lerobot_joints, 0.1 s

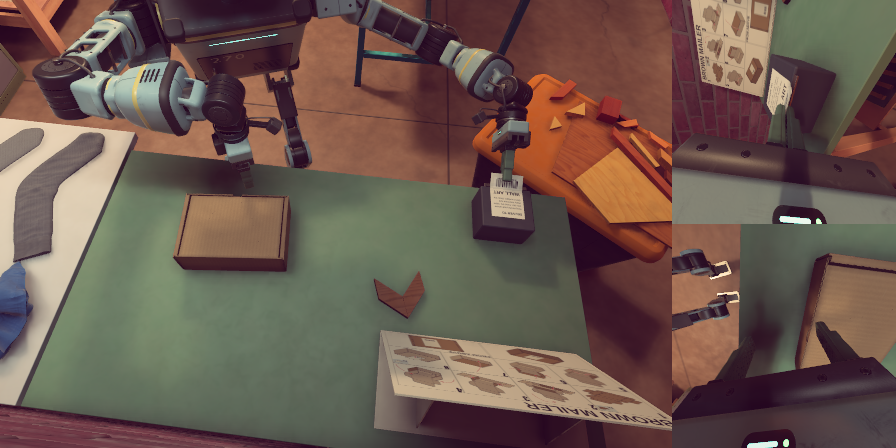R joints 142 21 -93 93 -73 93 -22, 511 -66 127, 0 0 -100, 100 6 0, 85. L joints 67 61 -10 76 -85 49 -128, 667 535 88, 86 -33 -39, -36 15 -92, 0. Torso joints 301. Base. Camera 1087 -20 899, -44 14 -89, 26 97 2
{"right_j1.pos": 141.9, "right_j2.pos": 21.4, "right_j3.pos": -93.4, "right_j4.pos": 92.8, "right_j5.pos": -73.0, "right_j6.pos": 92.8, "right_j7.pos": -22.2, "right_grip.pos": 77, "left_j1.pos": 67.3, "left_j2.pos": 60.8, "left_j3.pos": -10.4, "left_j4.pos": 75.8, "left_j5.pos": -85.2, "left_j6.pos": 49.4, "left_j7.pos": -128.2, "left_grip.pos": 0, "t1.pos": 300.8, "forward.pos": 0.0, "left.pos": 0.0, "turn_left.pos": 0.0}

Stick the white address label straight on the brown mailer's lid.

{"right_j1.pos": 142.0, "right_j2.pos": 21.3, "right_j3.pos": -93.4, "right_j4.pos": 92.7, "right_j5.pos": -72.9, "right_j6.pos": 92.8, "right_j7.pos": -22.2, "right_grip.pos": 77, "left_j1.pos": 68.3, "left_j2.pos": 61.3, "left_j3.pos": -11.6, "left_j4.pos": 75.7, "left_j5.pos": -86.2, "left_j6.pos": 50.7, "left_j7.pos": -127.1, "left_grip.pos": 0, "t1.pos": 300.6, "forward.pos": -0.1, "left.pos": 0.0, "turn_left.pos": 0.0}
